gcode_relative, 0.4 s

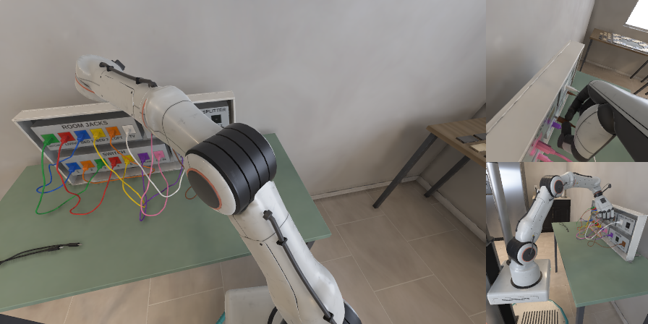R 639 357 222, 33 21 -92, 15 -97 -17, 0, tips 26 54 154, 26 80 156, 9 64 89, -14 61 79, -32 60 71. Base. Camera 23 150 660, 71 -7 -70, -10 -100 0

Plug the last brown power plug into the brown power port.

G91 G1 X3.3 Y0.4 Z0.8 A-0.2 B0.2 C-0.2 S0.0
